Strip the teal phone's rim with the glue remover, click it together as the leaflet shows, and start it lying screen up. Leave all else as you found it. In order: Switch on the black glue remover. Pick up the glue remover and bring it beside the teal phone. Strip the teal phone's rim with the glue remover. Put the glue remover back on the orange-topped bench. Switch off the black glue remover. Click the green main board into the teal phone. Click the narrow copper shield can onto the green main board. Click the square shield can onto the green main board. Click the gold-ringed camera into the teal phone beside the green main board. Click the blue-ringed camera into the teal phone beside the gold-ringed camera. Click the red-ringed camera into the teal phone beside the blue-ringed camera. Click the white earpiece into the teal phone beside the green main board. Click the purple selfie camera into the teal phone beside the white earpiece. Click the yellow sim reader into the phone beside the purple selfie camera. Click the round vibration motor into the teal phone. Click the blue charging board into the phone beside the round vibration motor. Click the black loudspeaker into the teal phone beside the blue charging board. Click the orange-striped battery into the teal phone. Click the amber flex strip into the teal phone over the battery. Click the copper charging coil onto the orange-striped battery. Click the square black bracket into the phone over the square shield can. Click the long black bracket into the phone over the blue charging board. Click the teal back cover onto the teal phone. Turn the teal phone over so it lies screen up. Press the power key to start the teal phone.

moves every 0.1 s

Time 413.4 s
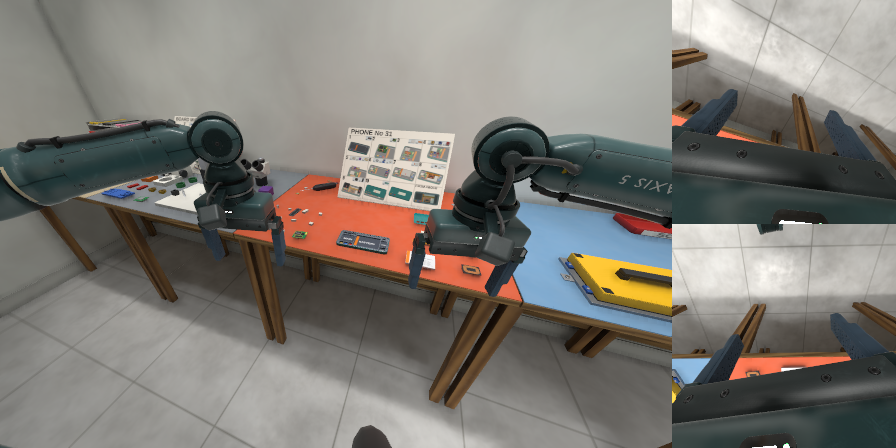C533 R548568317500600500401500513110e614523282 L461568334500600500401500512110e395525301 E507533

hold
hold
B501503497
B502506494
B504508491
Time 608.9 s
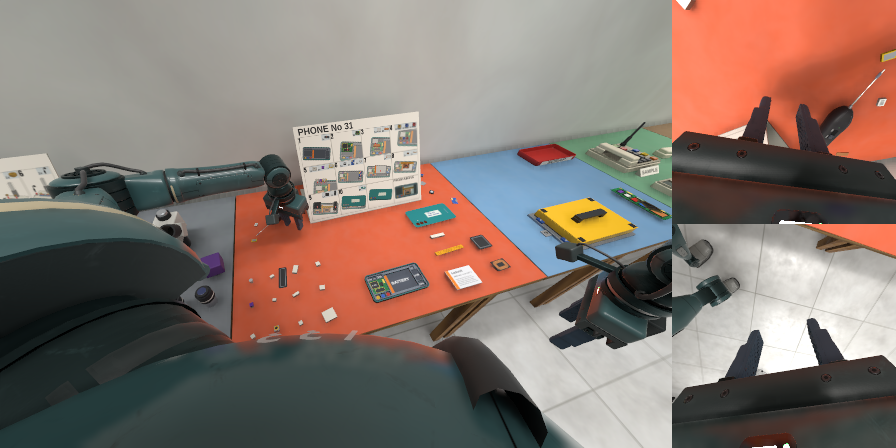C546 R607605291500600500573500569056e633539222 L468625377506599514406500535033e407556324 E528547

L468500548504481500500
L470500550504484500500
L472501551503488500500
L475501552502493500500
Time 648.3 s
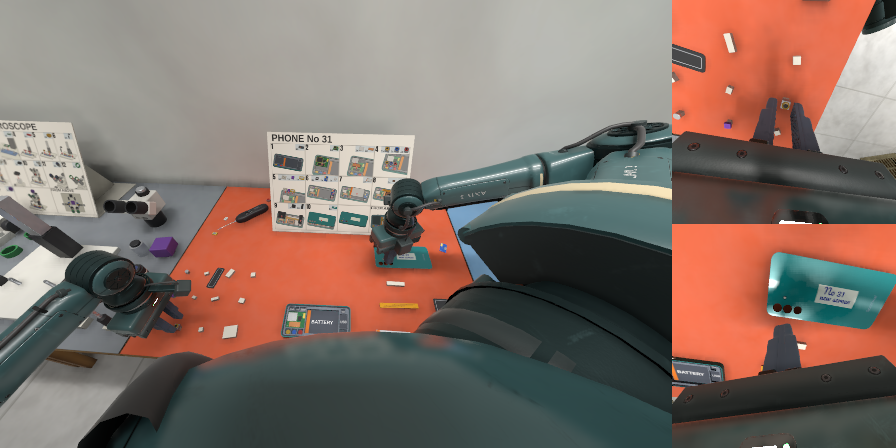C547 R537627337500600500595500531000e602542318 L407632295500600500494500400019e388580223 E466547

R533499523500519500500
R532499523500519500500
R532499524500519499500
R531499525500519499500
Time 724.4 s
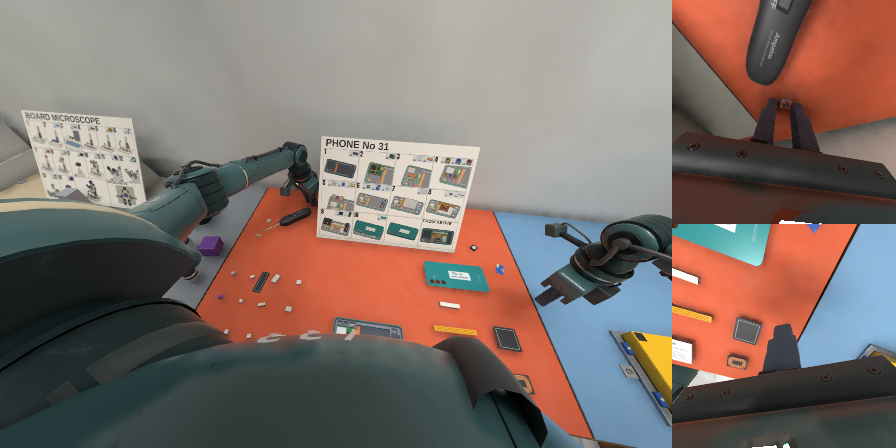C547 R611618302500600502592499540000e624543230 L477637405515598514430500571017e435567332 E528547

hold
L499500500500500500497
hold
L500500500500500500497
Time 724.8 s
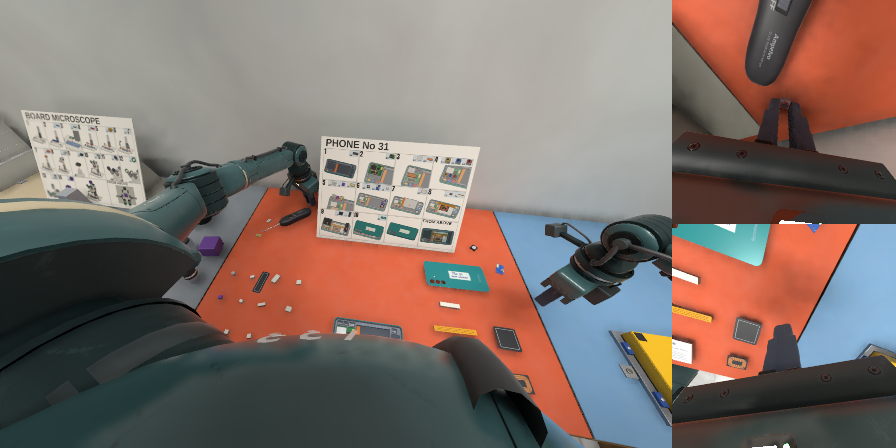C547 R612618304500600502591499541000e626543232 L476637405515598515429500570013e436567332 E528547

hold
hold
hold
hold
L498491498
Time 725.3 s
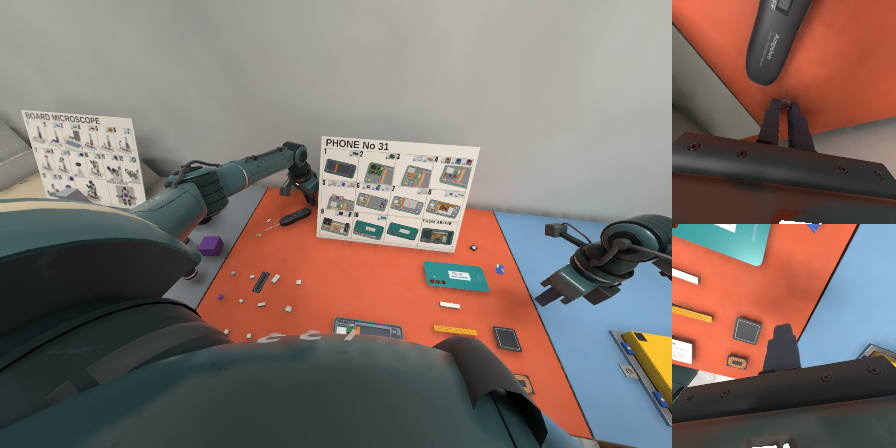C547 R611618302500600502592499540000e624543230 L477636405515598514430500571011e435567332 E528547

L494482495
L483478486
L472481476e451487486
L466488466e445486480
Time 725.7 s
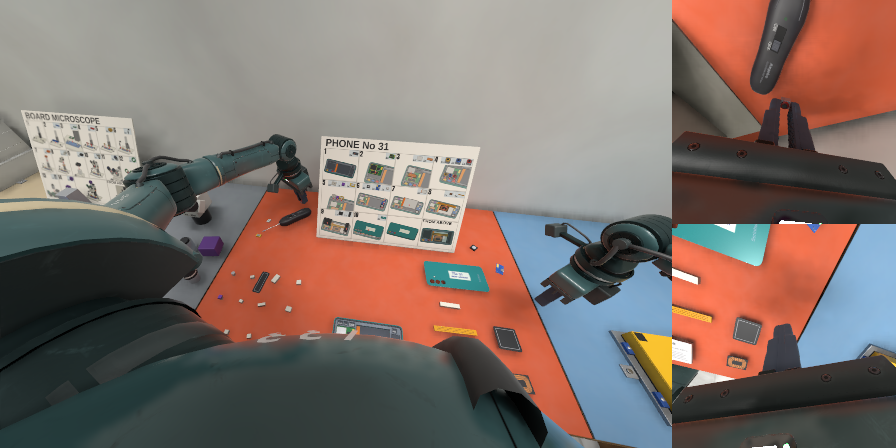C547 R612618304500600502591499541000e626543232 L468628398514598515429500570011e423563329 E528547

L468494459e447485476
L480499451499503499500
L493500446499506499500
L503500443499509499500
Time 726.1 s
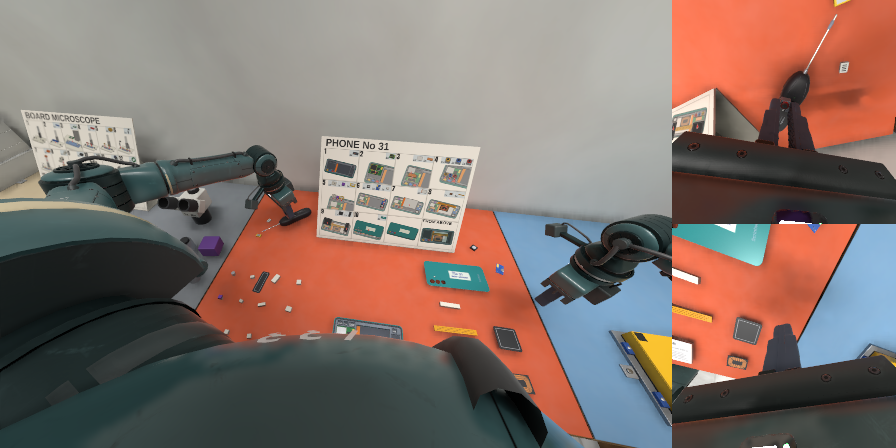C547 R611618302500600502592499540000e624543230 L462627377516598514434500575011e402557320 E528547

L510500443500512500500
L515501444500513500500
L518501445499513500500
L521500447499513499500
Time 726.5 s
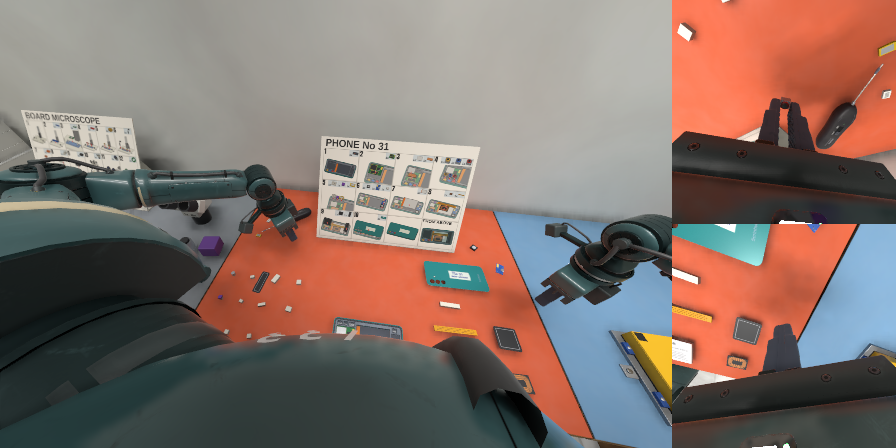C547 R611618302500600502592499540000e624543230 L468627354518598511448500586011e395554314 E528547

L523500447499513500500
L524500448499513500500
L526500448499513500500
L527499449500513499500
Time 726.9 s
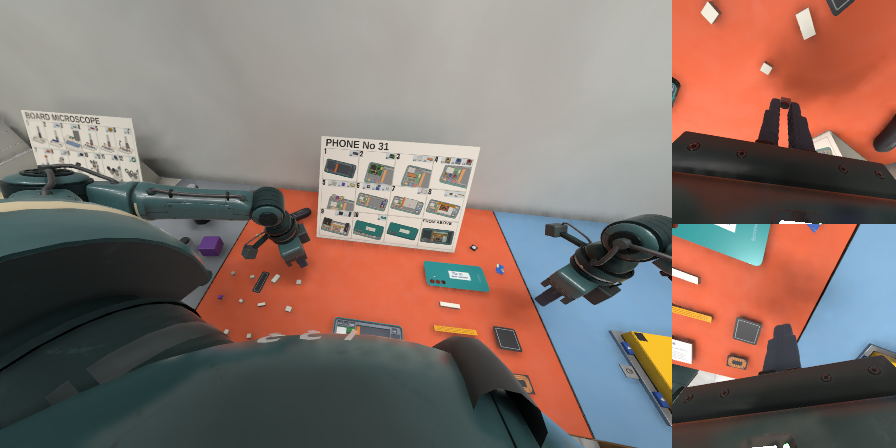C547 R611618302500600502592499540000e624543230 L478627333519598507465500594011e395555314 E528547

L528499450500513499500
L528500450500513500500
L529500451500512500500e525522513
L530500451499512500500e530526513
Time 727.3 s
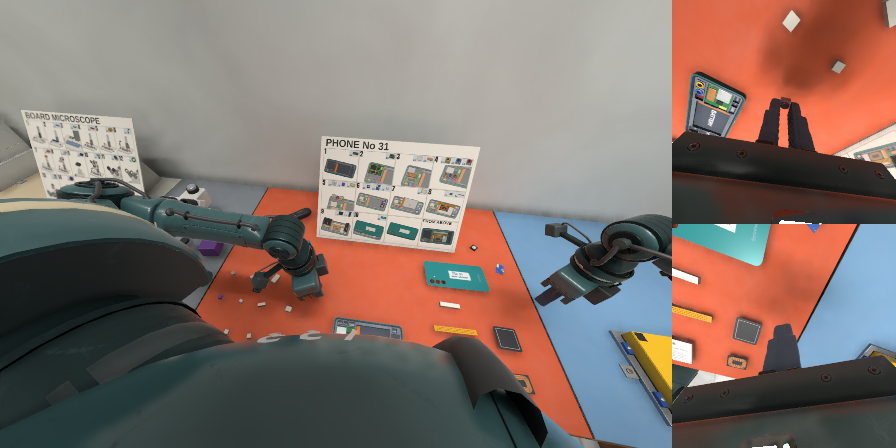C547 R611618302500600502592499540000e624543230 L489627312521598504483500599011e403564317 E528547

L531499452499513500500e536530512
L531501452499513500500e541533509
L530502454500513500500e544532507
L527506459500513499500
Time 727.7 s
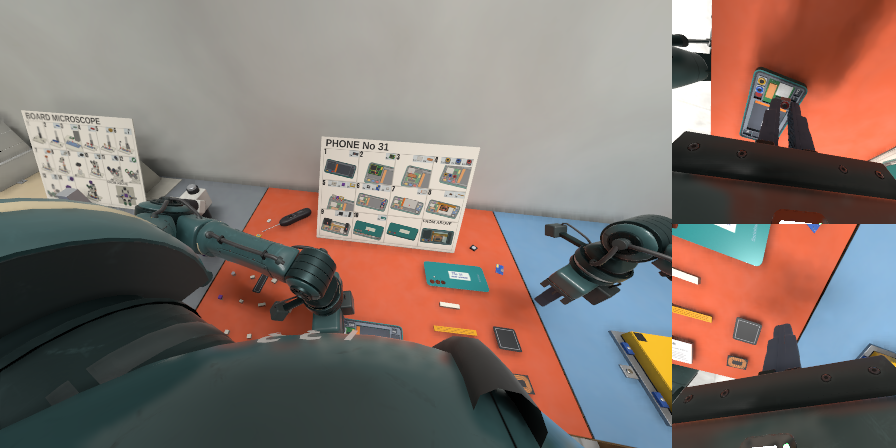C547 R611618302500600502592499540000e624543230 L502628292521598500502500600011e419577321 E528547

L522510467500512499500
L514514478500510500500
L507515488500508500500
L502510496500505500500
